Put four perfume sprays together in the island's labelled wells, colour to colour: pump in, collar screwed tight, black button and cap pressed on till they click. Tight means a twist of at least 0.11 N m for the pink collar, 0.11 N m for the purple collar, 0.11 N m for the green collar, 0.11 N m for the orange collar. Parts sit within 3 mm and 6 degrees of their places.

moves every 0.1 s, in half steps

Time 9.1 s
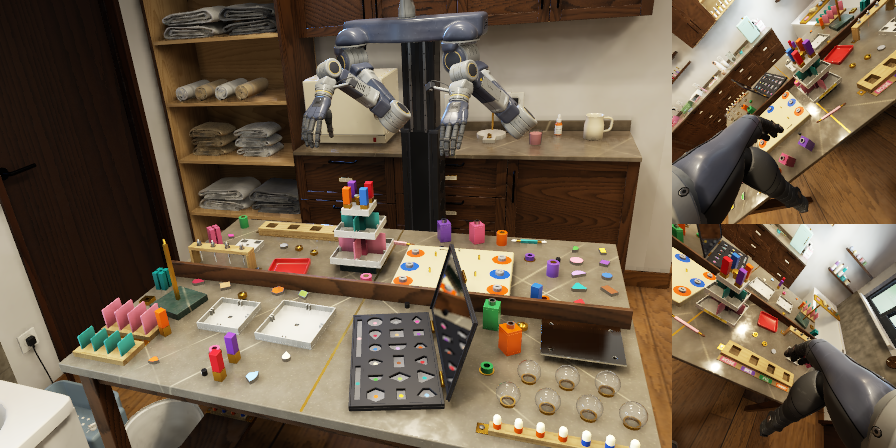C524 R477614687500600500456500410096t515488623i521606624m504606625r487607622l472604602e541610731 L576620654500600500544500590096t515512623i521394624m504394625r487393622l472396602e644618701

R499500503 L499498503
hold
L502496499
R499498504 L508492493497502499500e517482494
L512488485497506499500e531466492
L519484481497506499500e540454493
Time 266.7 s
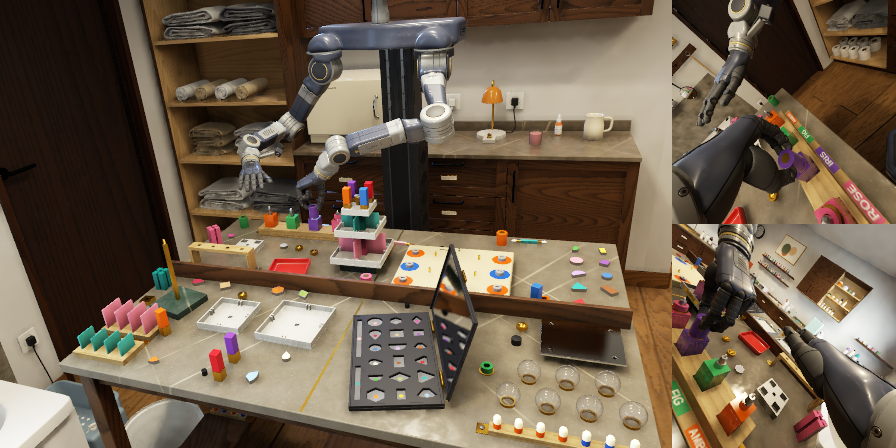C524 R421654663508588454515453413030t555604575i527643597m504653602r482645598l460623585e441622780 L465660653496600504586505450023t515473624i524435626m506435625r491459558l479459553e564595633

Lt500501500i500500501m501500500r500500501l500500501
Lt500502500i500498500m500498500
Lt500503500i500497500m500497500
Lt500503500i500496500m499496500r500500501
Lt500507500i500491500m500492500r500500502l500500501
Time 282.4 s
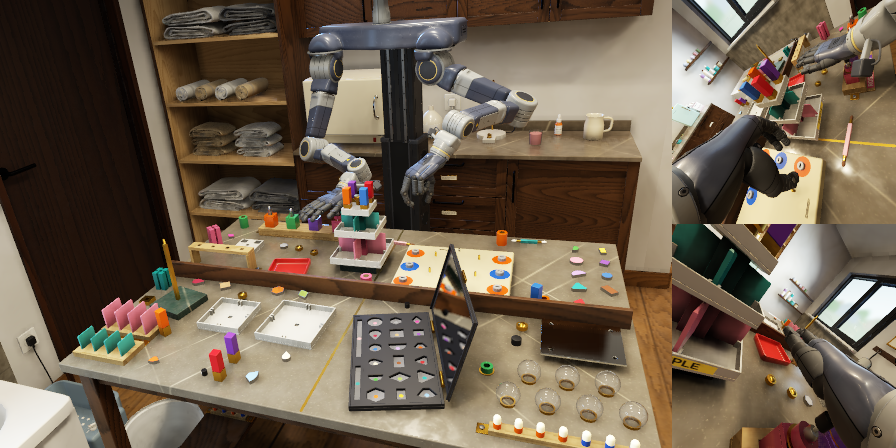C524 R476671629469588464443453432030t555604575i527643597m504653602r482645598l460623585e465636733 L545644607496600495594505534041t515481624i524425626m506425625r490460566l478461559e632598666

hold
hold
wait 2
L495498504
hold
hold
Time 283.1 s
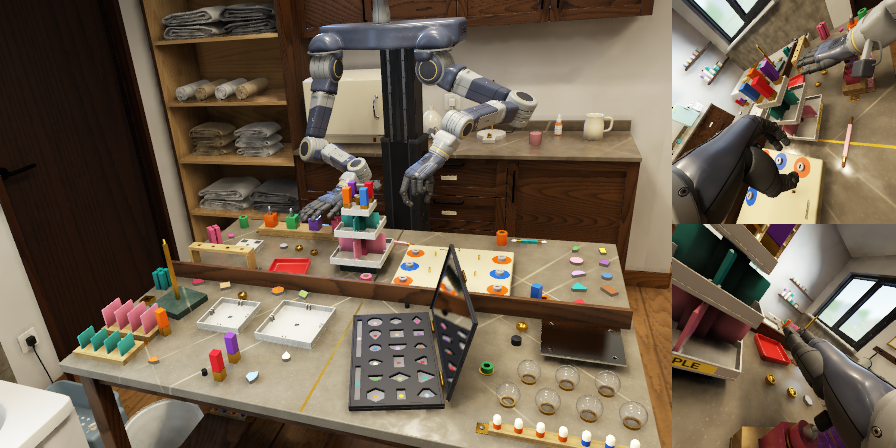C524 R476671629470588464443453432030t555604575i527643597m504653602r482645598l460623585e465636734 L545644607496600495594505534041t515481624i524425626m506425625r490460566l478461559e631598666

hold
R501512502
R501524502
R499526503
R499522503e497496493
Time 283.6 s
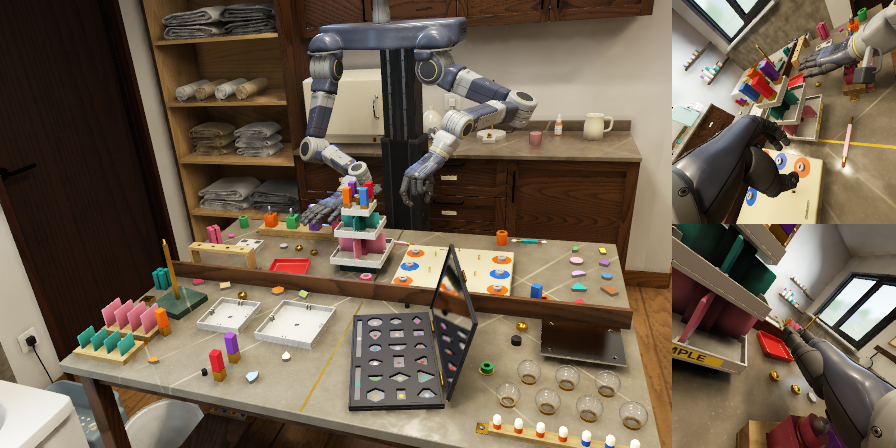C524 R476675629470588464443453432030t555604575i527643597m504653602r482645598l460623585e466636733 L545644607496600495594505534041t515481624i524425626m506425625r490460566l478461559e631598666

R501518502
R499514503498500501500
R500514504498500501500
R498520505498500501500
R495526504496500502500
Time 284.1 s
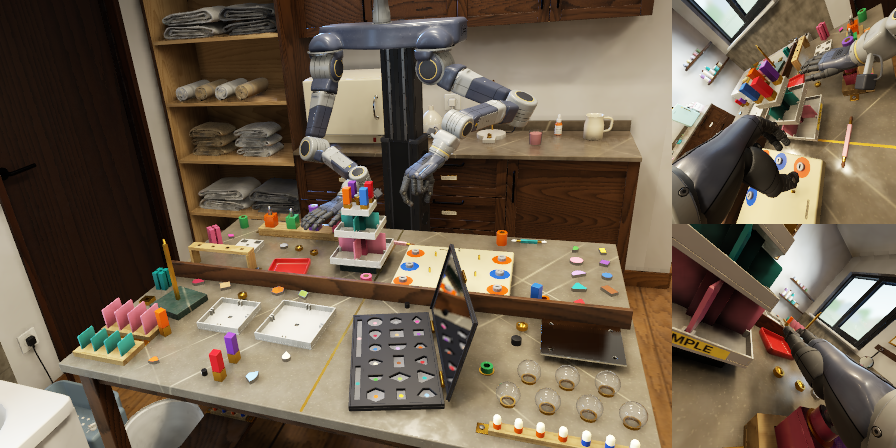C524 R476678629469588464444452432030t555604575i527643597m504653602r482645598l460623585e465635732 L545644608496600495594505534041t515481624i524425626m506425625r490460566l478461559e631598666

R494528502495502504500
R493534503495502504500
R493534505
R494534507494500502500
R495532504
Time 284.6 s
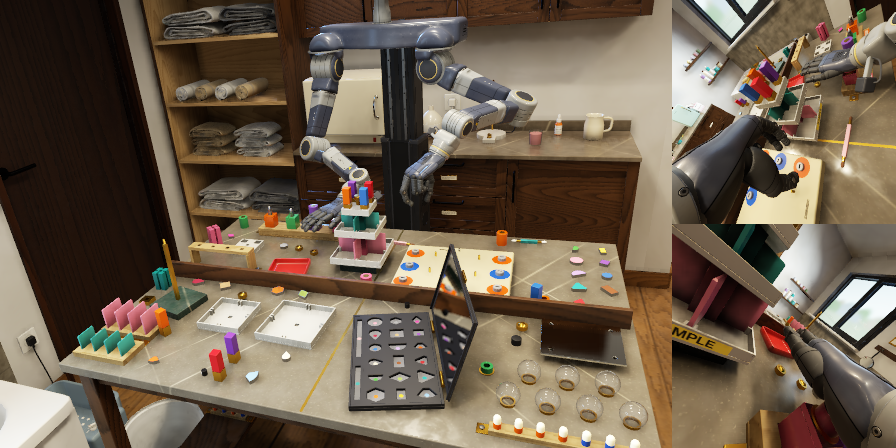C524 R476680629469588464444452432030t555604575i527643597m504653602r482645598l460623585e465635732 L545643608496600495594505534041t515481624i524425626m506425625r490460566l478461559e631598665

R495520504494502502500
R497504503496502502500
R496484502496502502500
R499466503
R500456504 L501496506500500500500
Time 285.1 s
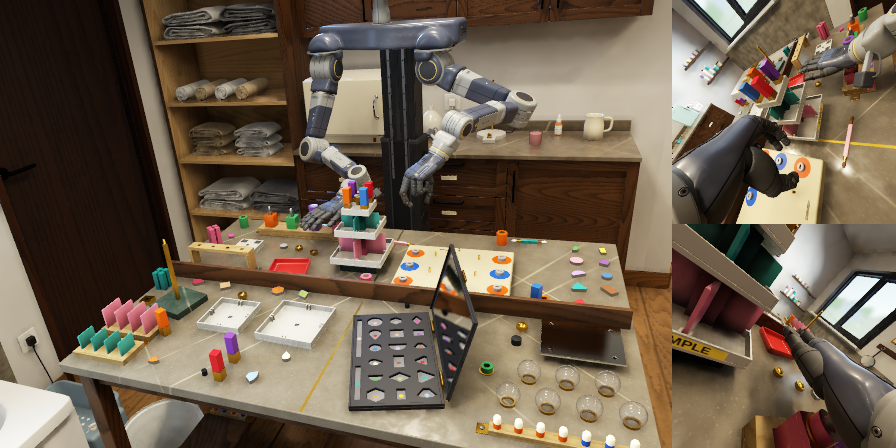C524 R476678629470589465443455432030t555604575i527643597m504653602r482645598l460623585e465636733 L544644607496600495594505534041t515481624i524425626m506425625r490460566l478461559e631598665

R502458506
R500474504
hold
R498498501500500500500
L498500501
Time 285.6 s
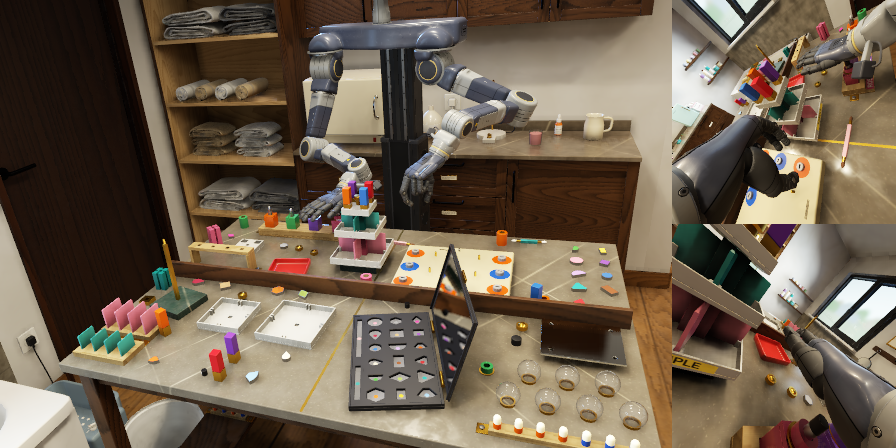C524 R476671629469588464443453432030t555604575i527643597m504653602r482645598l460623585e465636733 L545644608496600495594505534041t515481624i524425626m506425625r490460566l478461559e631598666

hold
hold
hold
hold
hold
hold
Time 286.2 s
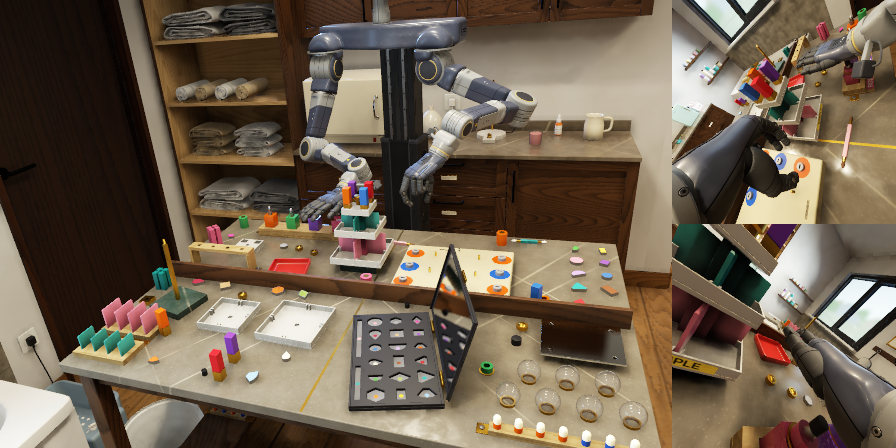C524 R476671629469588464443453432030t555604575i527643597m504653602r482645598l460623585e465636733 L545644607496600495594505534041t515481624i524425626m506425625r490460566l478461559e631598666

Re484492487
R502498504e467482473
Re456474464
R499500503e453466457
Re455460452
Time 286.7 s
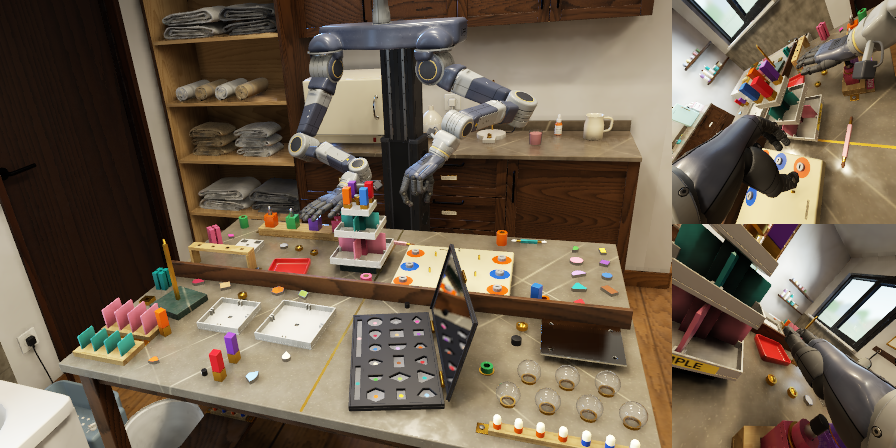C524 R477671629469588464443452433030t555604575i527643597m504653602r482645598l460623585e457630727 L545644607496600495594505534041t515481624i524425626m506425625r490460566l478461559e631598666

Re459456450
Re465452448
Re470448445
Re476444445
Re483442444
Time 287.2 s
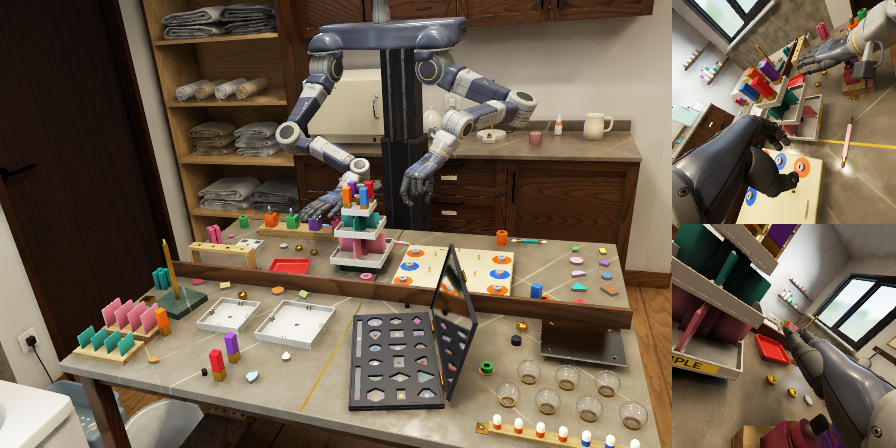C524 R476671629469588464443452433030t555604575i527643597m504653602r482645598l460623585e447617713 L545644607496600495594505534041t515481624i524425626m506425625r490460566l478461559e631598666

Re490440446
Re497440447
Re502450458
hold
hold
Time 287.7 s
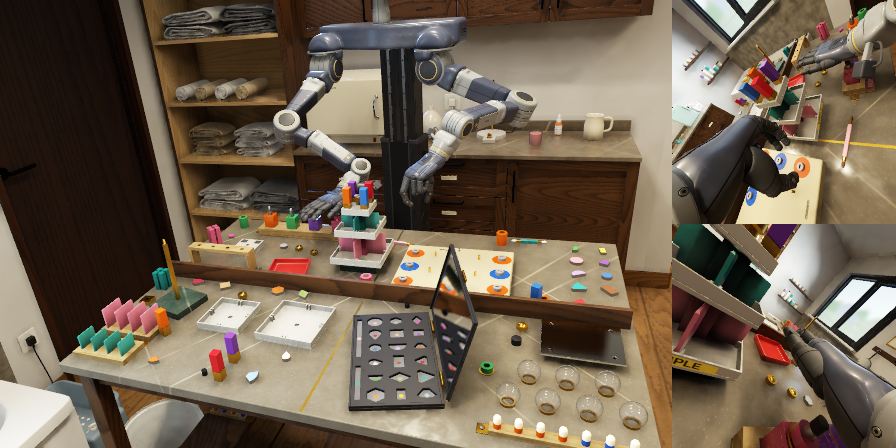C524 R476671629469588464443452433030t555604575i527643597m504653602r482645598l460623585e446604701 L545644607496600495594505534041t515481624i524425626m506425625r490460566l478461559e631598666

hold
hold
R503476501500492500500
R506452499500480500500e466466502
R506436498500472500500e453450503
R508430499500468500500e449442507
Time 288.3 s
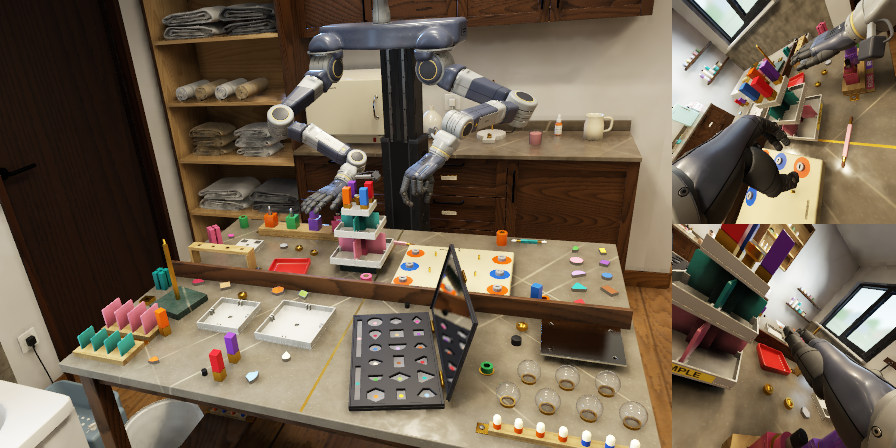C524 R478662628474588460453453426030t555604575i527643597m504653602r482645598l460623585e440598702 L545644607496600495594505534041t515481624i524425626m506425625r490460566l478461559e631598666

R510426498500464500500e448438511
R510426498500464500500e449436517
R509424496499464498500e454432520
R509424496499464498500e457430522
R510426498499464498500e461428525
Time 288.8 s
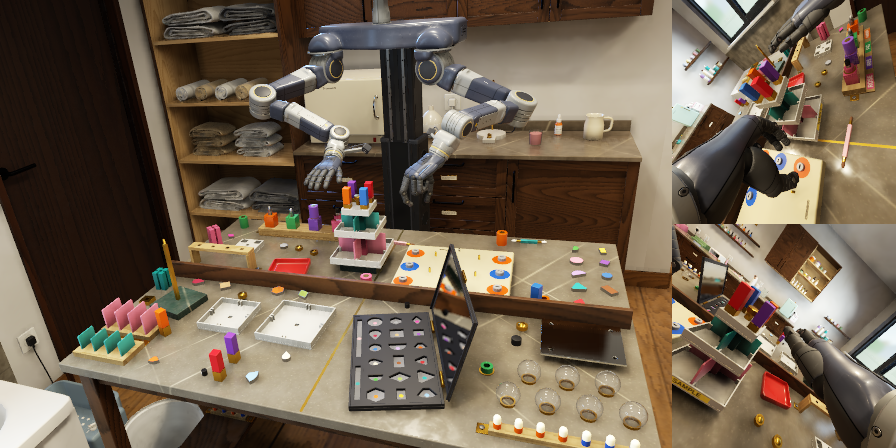C524 R481642627489588454480453414030t555604575i527643597m504653602r482645598l460623585e427580706 L545644607496600495594505534041t515481624i524425626m506425625r490460566l478461559e631598666

R512426497500464500500e467424525
R509424496500464500500e474424526
R509426496499466498500e479426528
R510434498499470498500e485432526
R508446499500474500500e492444521
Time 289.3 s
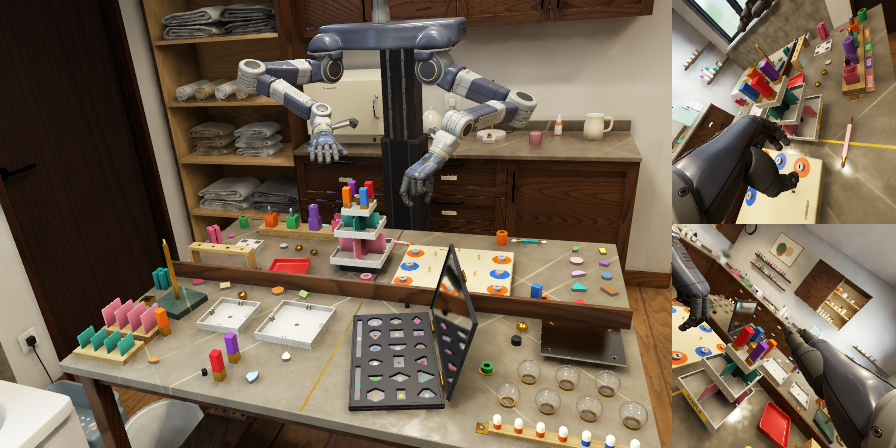C524 R485623625504588453509453412030t555604575i527643597m504653602r482645598l460623585e420559713 L545644607496600495594505534041t515481624i524425626m506425625r490460566l478461559e631598666

R504466500499484498500e494466516
hold
hold
hold
hold
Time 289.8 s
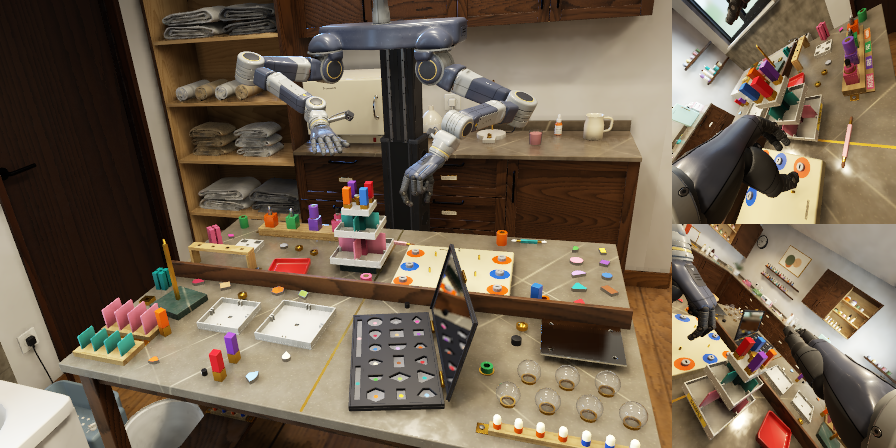C524 R486619625508588454515453413030t555604575i527643597m504653602r482645598l460623585e420555715 L545644607496600495594505534041t515481624i524425626m506425625r490460566l478461559e631598666

hold
B503503500
B508509500
B515517500
R501502493501500502500 B520523500
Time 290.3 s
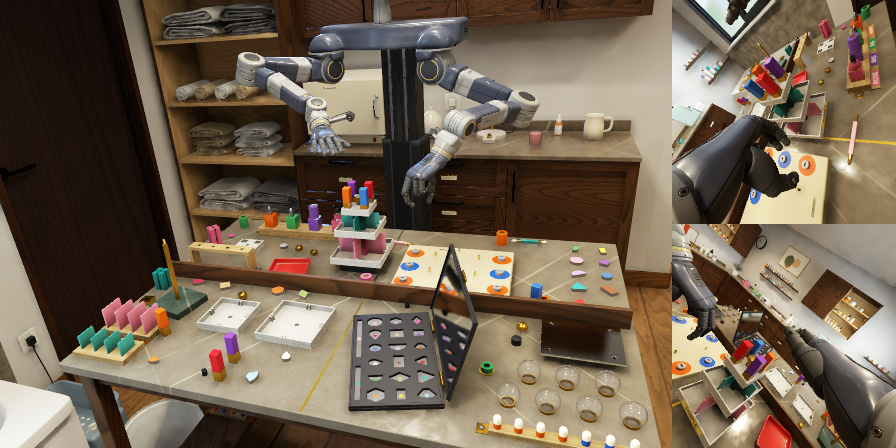C524 R486618621509588453514452413030t555604575i527643597m504653602r482645598l460623585e421555711 L546643604497600495594505534041t515481624i524425626m506425625r490460566l478461559e633598661

B525529500
B530535500
B534540500
R503498503 B537543500
B540546500
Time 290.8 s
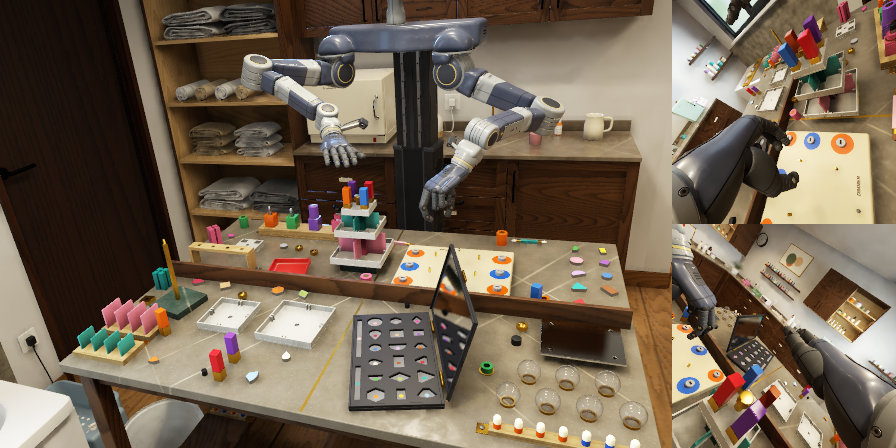C524 R496619592508588453515453413030t555604575i527643597m504653602r482645598l460623585e430555686 L555644575496600495594505534041t515481624i524425626m506425625r490460566l478461559e641598636

B543549500
B544551501
B545552501
B545553500
B545552500
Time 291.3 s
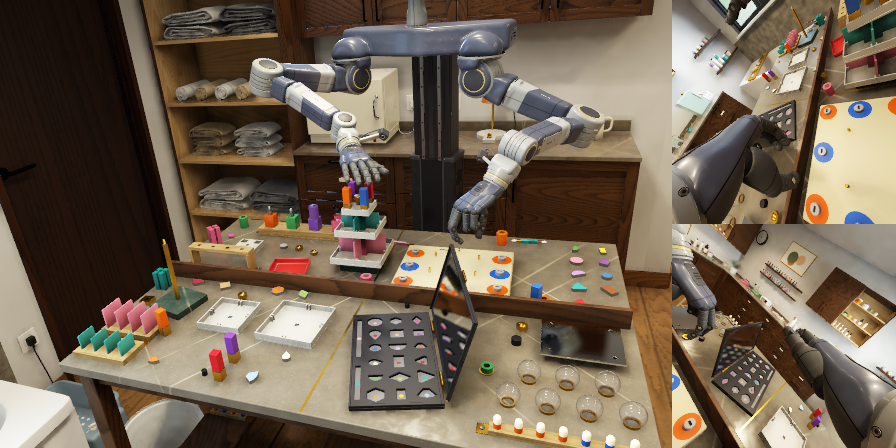C524 R509619556508588454515453413030t555604575i527643597m504653602r482645598l460623585e442555650 L568644539496600495594505534041t515481624i524425626m506425625r490460566l478461559e653598601

B543550500
B541547500
B538544500
B535540500
B530535500
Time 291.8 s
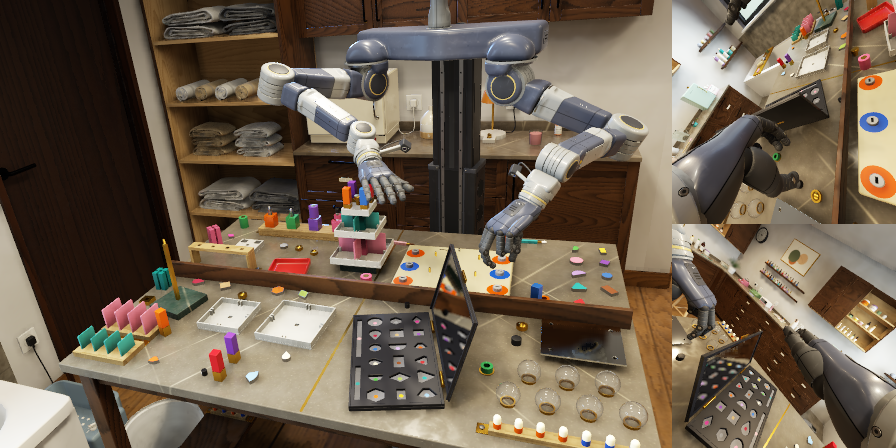C524 R518619528508588454515453413030t555604575i527643597m504653602r482645598l460623585e452555619 L577644511496600495594505534041t515481624i524425626m506425625r490460566l478461559e664598570

B526530500
B521525500
B516518500
B510511500
hold
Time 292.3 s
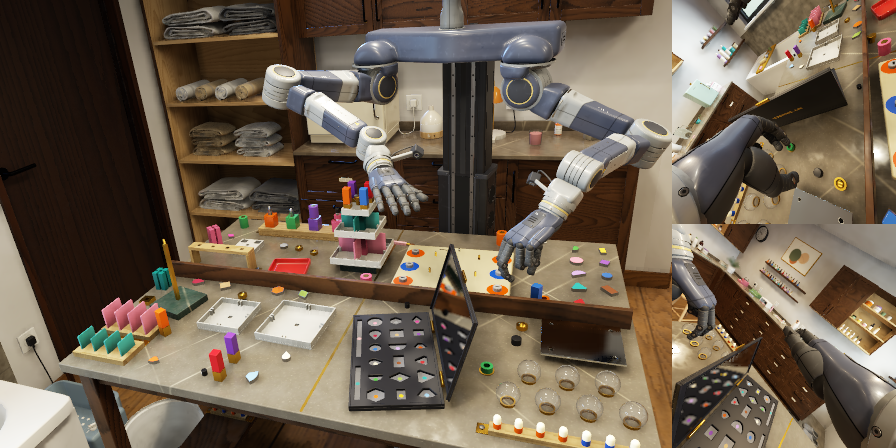C524 R524619512508588454515453413030t555604575i527643597m504653602r482645598l460623585e457555604 L583644495496600495594505534041t515481624i524425626m506425625r490460566l478461559e669598555

hold
hold
hold
hold
hold
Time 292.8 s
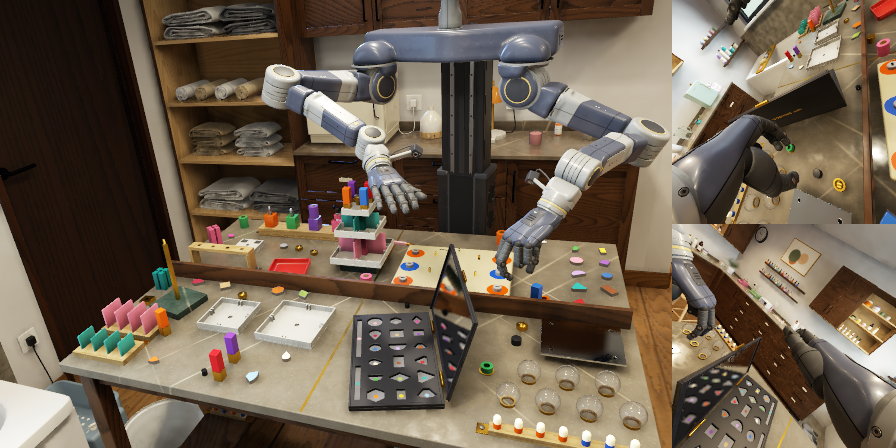C524 R523619513508588453515453413030t555604575i527643597m504653602r482645598l460623585e457555604 L582644496496600495594505534041t515481624i524425626m506425625r490460566l478461559e669598554

hold
hold
hold
L488510492500496500500
L477526477500490500500
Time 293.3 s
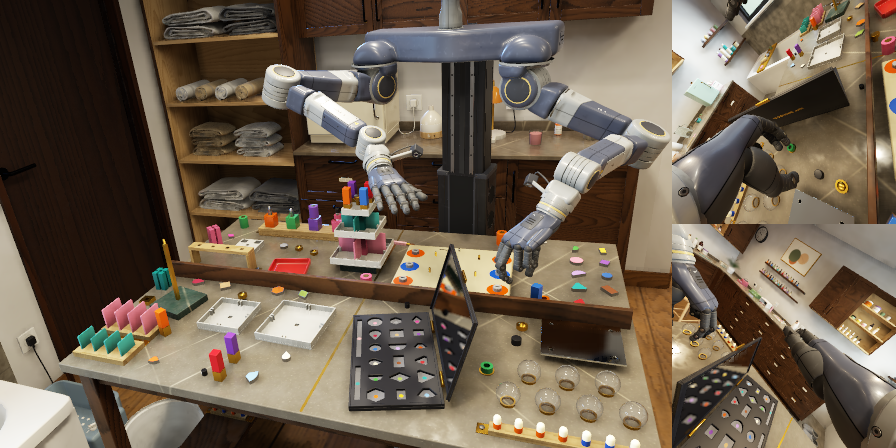C524 R523619513508588453515453413030t555604575i527643597m504653602r482645598l460623585e457555603 L582645495496600495594505535041t515481624i524425626m506425625r490460566l478461559e668598553

L465540463502484499500
L456548453503480501500
L452552449501480502500
L452554449500478500500e447518457
L452554449500478500500e443516457
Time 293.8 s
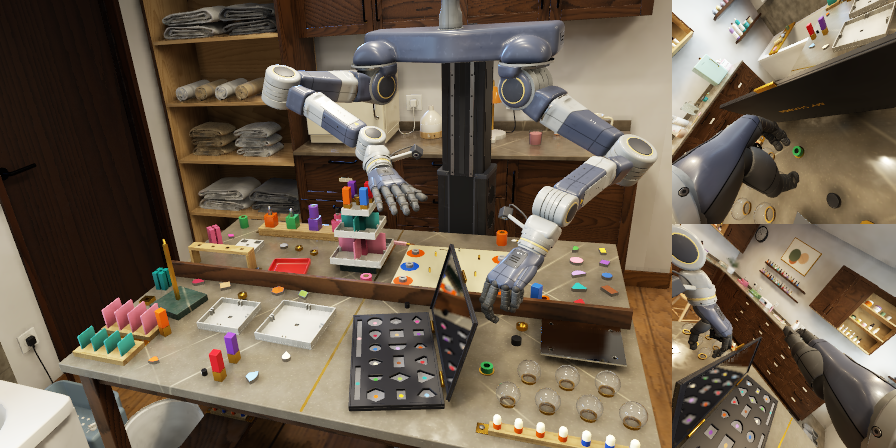C524 R523619513508588454515453413030t555604575i527643597m504653602r482645598l460623585e457555603 L570658482497600497586504551041t515481624i524425626m506425625r490460566l478461559e656604543

L452556449500478500500e437520464
L456558453498480501500e437520470
L465558463498484501500
L481552480
L495544493498496501500
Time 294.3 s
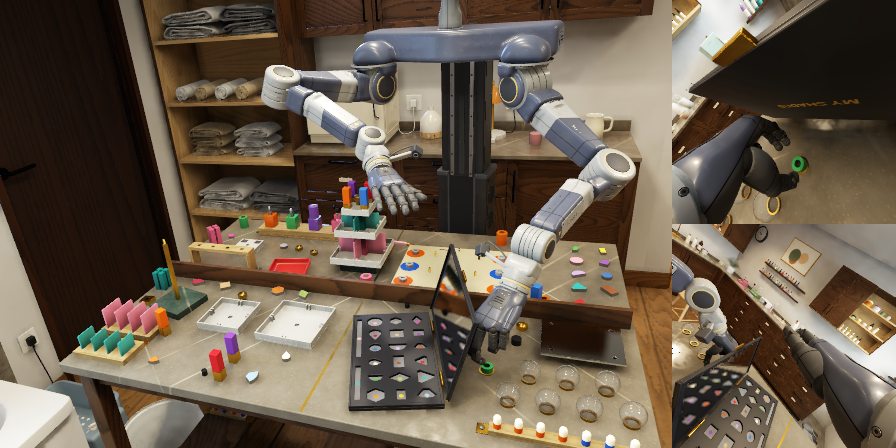C524 R523619513508588454515453413030t555604575i527643597m504653602r482645598l460623585e457555603 L560675471497600497577504563041t515481624i524425626m506425625r490460566l478461559e642609536

L501524502
L502506504
hold
hold
L502508504
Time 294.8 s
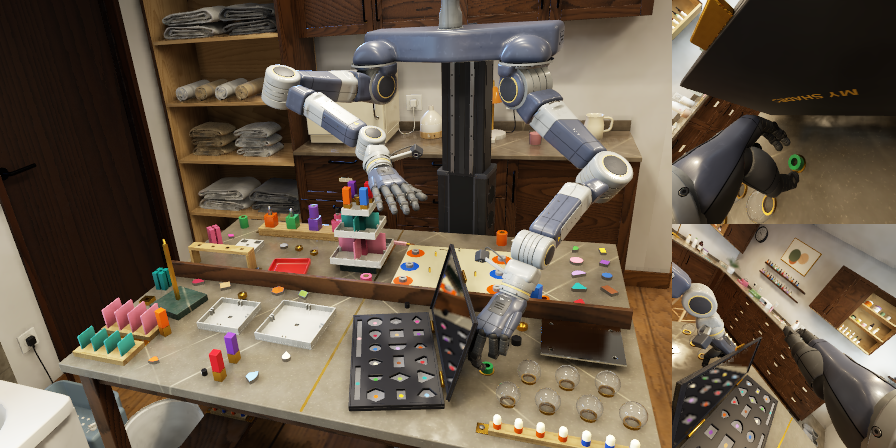C524 R523619513508588453515453413030t555604575i527643597m504653602r482645598l460623585e457555603 L560678471497600497577504564041t515481624i524425626m506425625r490460566l478461559e641610537

L502518506t500495500i500505500m500504500
L502524506t500494500
L502524504i500505500m500504500
Lt500495500i500506500m500504500
L499502503t500496500i500505500m500504500
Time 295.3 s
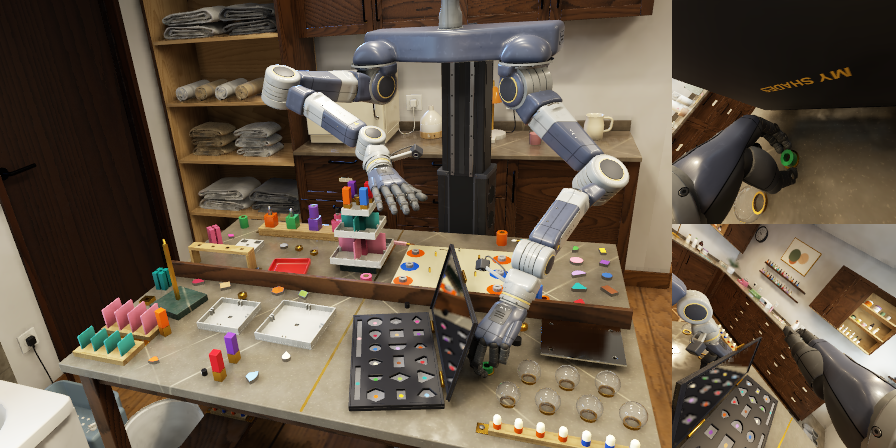C524 R523619513508588454515453413030t555604575i527643597m504653602r482645598l460623585e457555603 L561683471497600497577504564028t515474624i524432626m506431625r490460566l478461559e640613538

Lt500496500i500506500m500504500
Lt500496500i500506500m500504500
Lt500495500i500506500m500504500
Lt500501500i500501500m500504501
Lm500504500
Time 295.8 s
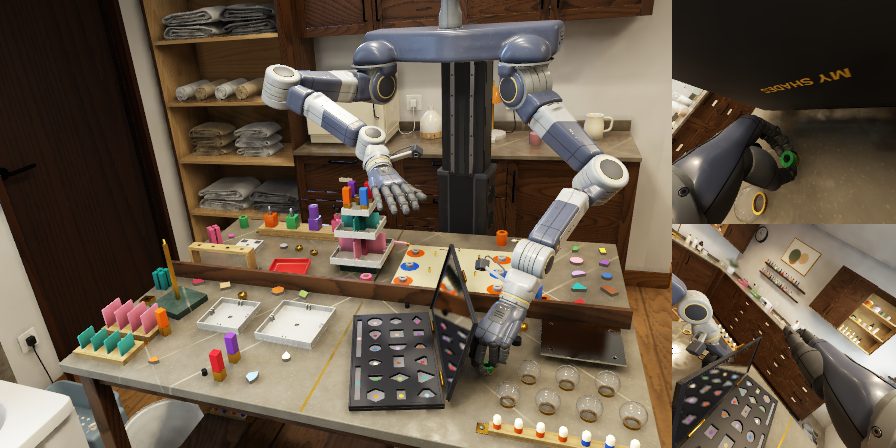C524 R523619513508588454515453413030t555604575i527643597m504653602r482645598l460623585e457555603 L561683471497600497577504564021t515472625i524437626m506437626r490460566l478461559e640613538

Lt500501499m500505500
Lm500506499
Rt511493504i498496506m500492508r500499501 Lt500496499i500503499m500501499
Rt523468520i494485516m499457524r501479515l501492507 Lt500492499i500504499r500500498l501499499
Rt514437538i490472522m500410510r504427519l506460519 Lr500500497l501499498
